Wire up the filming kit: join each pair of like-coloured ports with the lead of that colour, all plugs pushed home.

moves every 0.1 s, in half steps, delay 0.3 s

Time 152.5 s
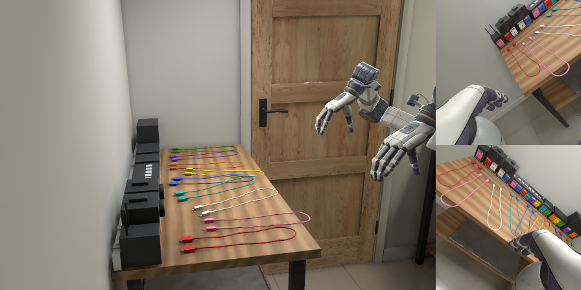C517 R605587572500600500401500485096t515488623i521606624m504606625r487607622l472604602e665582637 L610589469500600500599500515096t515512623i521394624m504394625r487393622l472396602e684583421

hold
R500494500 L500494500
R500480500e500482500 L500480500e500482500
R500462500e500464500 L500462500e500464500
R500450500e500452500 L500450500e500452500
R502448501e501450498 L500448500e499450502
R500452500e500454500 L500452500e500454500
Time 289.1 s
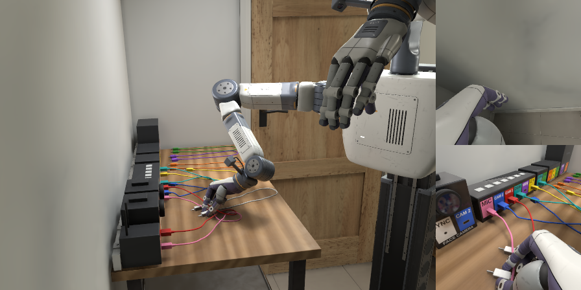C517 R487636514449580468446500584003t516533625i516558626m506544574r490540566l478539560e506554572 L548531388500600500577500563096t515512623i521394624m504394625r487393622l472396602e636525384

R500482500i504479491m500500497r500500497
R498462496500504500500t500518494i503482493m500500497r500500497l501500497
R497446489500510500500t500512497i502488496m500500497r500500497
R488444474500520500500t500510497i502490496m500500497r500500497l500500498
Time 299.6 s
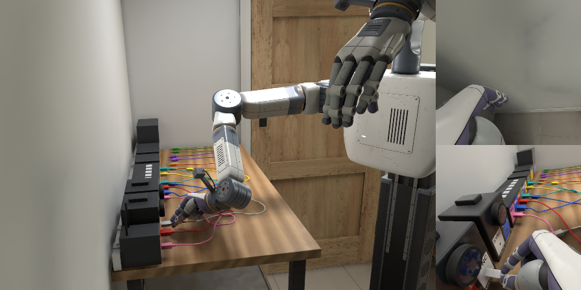C517 R464630488426566489485500599000t510539625i517553626m507545563r490543556l478541551e503558536 L549531388500600500577500563096t515512623i521394624m504394625r487393622l472396602e636525384

R497502498t506522491i502480491
R498502499t505510496i501492496m500499504r500500503l500499501
Rt504492499i499509499m500499509r500499504l501498505
R498500499t503484500i496517500m500500508r500498508l501498508
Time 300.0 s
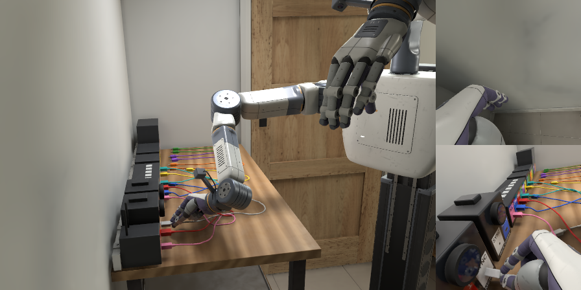C517 R464630488425566489485500599000t511539625i518553626m507545563r490543556l478541551e503558535 L548531388500600500577500563096t515512623i521394624m504394625r487393622l472396602e636525384

R503500499t503483500i498518500m500500506r500499504
R509498501t501488500i498513500
R517490503t500496500i499504500m499500502r500500502
R523480505i499500500m499500502l500500501
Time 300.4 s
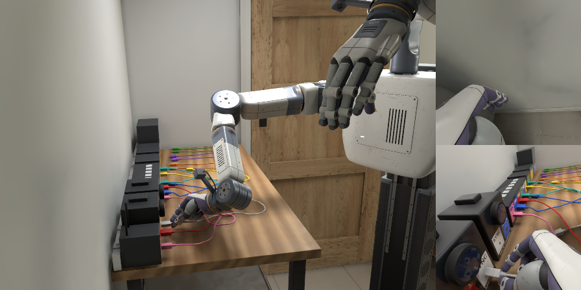C517 R464630488425566489485500599004t515533624i517560625m507544570r490541560l479539555e503558536 L547531388500600500577500563096t515512623i521394624m504394625r487393622l472396602e636525384

R532466510501498498500
R537456520502496497500m500500501r500500502
R539458547501488494500e495460558 Le500500500
R542470574503480490500i500499500
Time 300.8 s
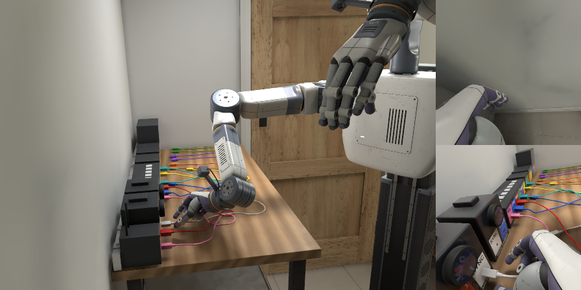C517 R467628488425566488485500599021t515522624i515572625m506544573r490541564l479539559e503557537 L548531388500600500577500563096t515512623i521394624m504394625r487393622l472396602e636525384

R538484595507474485500
R534494602506470483500
R532508599506470483500
R531520591505474484500
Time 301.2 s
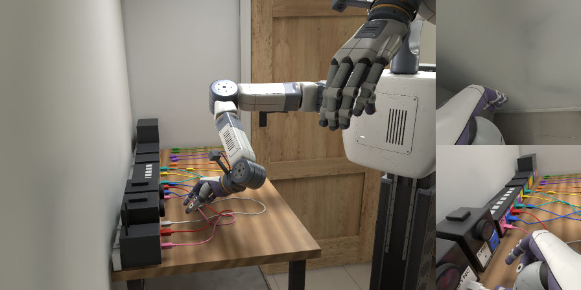C517 R475620496429569484477499597021t515522624i515572625m506544574r490541566l479539560e502550548 L548531387500600500577500563096t515512623i521394624m504394625r487393622l472396602e636525384

R527530575504480489500
R520536556502484492500e530526581
R514534539e522534556
R508526526501496498500e516530535
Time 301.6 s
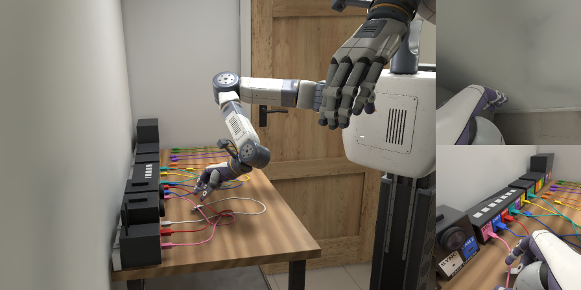C517 R482622516442577473457499590020t515522624i515572625m506544574r490541566l479539560e507548575 L548531388500600500577500563096t515512623i521394624m504394625r487393622l472396602e636525384

R503514514e507516516
Re501506505
hold
hold
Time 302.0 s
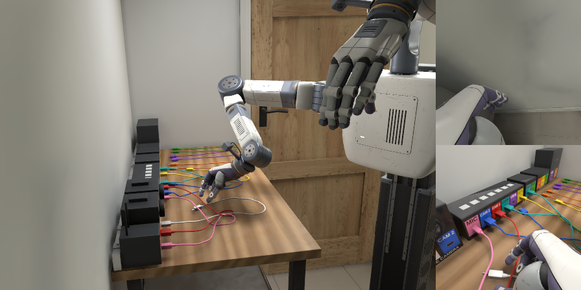C517 R486628525448580470450500587020t515522624i515572625m506544574r490541566l479539560e512554588 L548531388500600500577500563096t515512623i521394624m504394625r487393622l472396602e636526384

R487504499501490498500
R475508499501480498500e518508532 Le501500498
R472514500500476500500e524512542
R480520502500476500500e523516535
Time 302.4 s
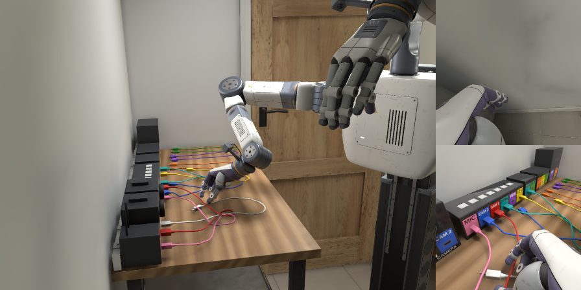C517 R486629526448580470450500587020t515522624i515572625m506544574r490541566l479539560e512554588 L548531388500600500577500563096t515512623i521394624m504394625r487393622l472396602e636526384

R490514501500484500500e516512524
hold
hold
hold
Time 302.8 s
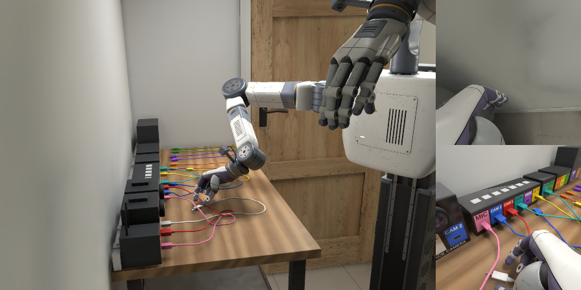C517 R481632525454580463437500578020t515522624i515572625m506544574r490541566l479539560e516556594 L548531388500600500577500563096t515512623i521394624m504394625r487393622l472396602e636525384

R500500500
R500508500t500505500i500495500
R497522498
R497526498t500505500i500495500
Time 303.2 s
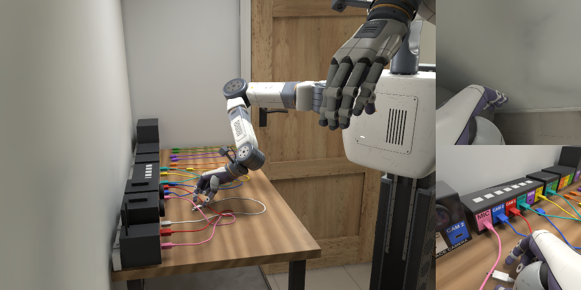C517 R481632525454580462436500577020t515522624i515572625m506544574r490541566l479539560e517557596 L548531387500600500577500563096t515512623i521394624m504394625r487393622l472396602e636525384

R498516499t500504500i500495500
R500506500t500504500i500495500
Rt499504500i500495500
Rt499505500i500495500
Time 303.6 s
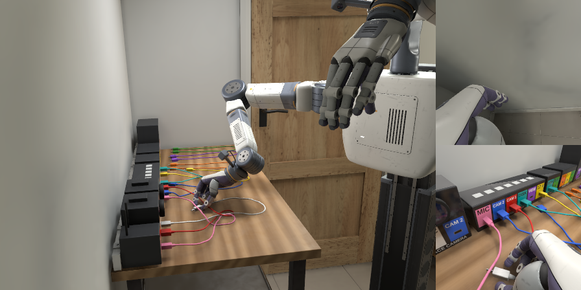C517 R480636525454580462436500577013t515527624i515567625m506544574r490541566l479539560e516557594 L548531388500600500577500563096t515512623i521394624m504394625r487393622l472396602e636525384

Rt499505500i501495500
Rt499505500i501494500
Rt499506500i501494500
Rt499502499i500498499
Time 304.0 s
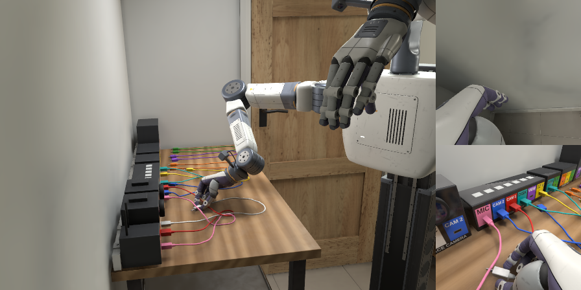C517 R481636525454580462436500577006t516531625i515561626m506544574r490541566l479539560e516558594 L548531388500600500577500563096t515512623i521394624m504394625r487393622l472396602e636525384

Rt499509497i501492497m500500499r500500499l500500499
Rt500516494i502485494m500500497r500500497l501500497
R501502503t500521492i503482492
R510500511m500500497r500500497
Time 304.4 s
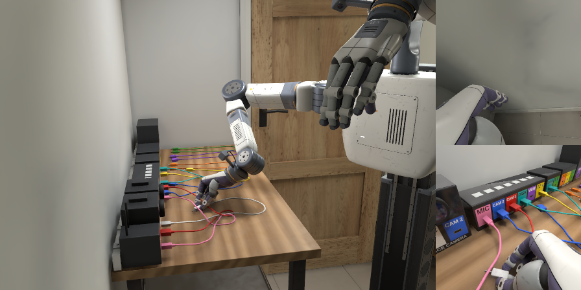C517 R481636525454580462436500577003t517533625i516558626m506544574r490541566l479539560e516558594 L548531388500600500577500563096t515512623i521394624m504394625r487393622l472396602e636525384

R519494519500502500500t500517494i503484494m500500497r500500497l501500497
R524476519500508500500t500510497i502490497m500500497
R522454513500516500500t500508498i501491498m500500497r500500497
R506440494500526500500t500509497i501490496m500500497r500500497l500500498
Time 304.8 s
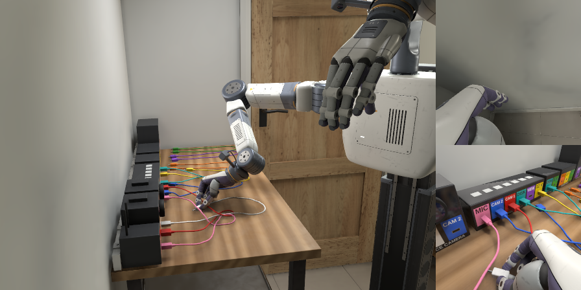C517 R482636526454580462436500577001t516535624i516557625m506544571r490541563l479539557e516558594 L547531387500600500577500563096t515512623i521394624m504394625r487393622l472396602e636525384

R489440475500532500500t500510497m500500497l500500498e467482450
R474456454500536500500t500512496i502488495m500500497r500501497
R465476442502536501500t501514495i502486495m500500497l500501498
R462492435502536501500t501509497i502491497m500500497
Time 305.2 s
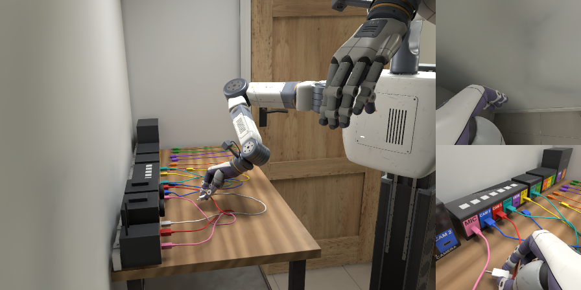C517 R485626528449580468447500585002t516534624i516557626m506544567r491540559l479539554e517557596 L548531388500600500577500563096t515512623i521394624m504394625r487393622l472396602e636525384

R460502434500536500500m500501498r499501499
R457508436500534500500t501509498l500501499
R453516439500530500500r499501499
R455524452500522500500i501491497r500502499
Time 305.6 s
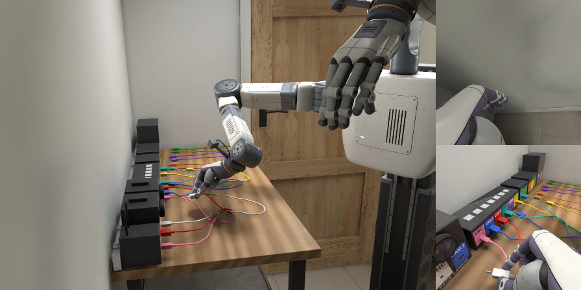C517 R476622515442580484473500596002t515534624i516558625m506545563r490541557l479540551e506555572 L547531388500600500577500563096t515512623i521394624m504394625r487393622l472396602e636525384

R460528466500514500500t501511497i501490497l500501500
R468526483t501513496i501488496r500501500
R479518492t501509497i501490497
R489510498
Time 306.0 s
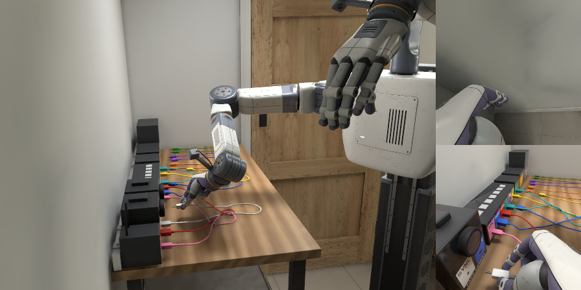C517 R468626506441580494489499599002t515534625i517558625m506545563r490543556l478541551e503557559 L547531387500600500577500564096t515512623i521394624m504394625r487393622l472396602e636525384

hold
hold
hold
R492498498499504502500
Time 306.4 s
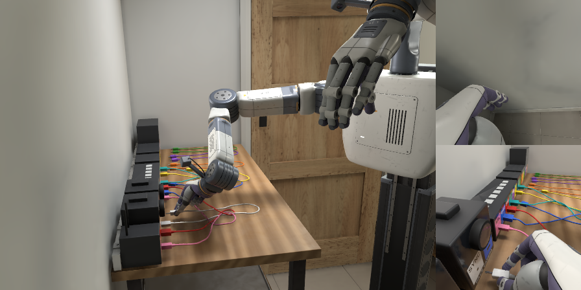C517 R464629504441580495490500600002t515534624i516558626m506545563r490543556l478542551e503560554 L548531388500600500577500563096t515512623i521394624m504394625r487393622l472396602e636525384

R483500497498506503500
R483500497
R487500499
R494498499
R497496498
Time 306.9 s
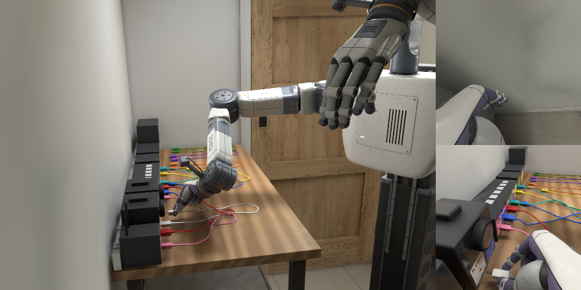C517 R463629504440580495492500600002t515534624i516558626m506545563r490543556l478542551e503560553 L548531388500600500577500563096t515512623i521394624m504394625r487393622l472396602e636525384

R497500501
R497504501
R496504500
R494498499
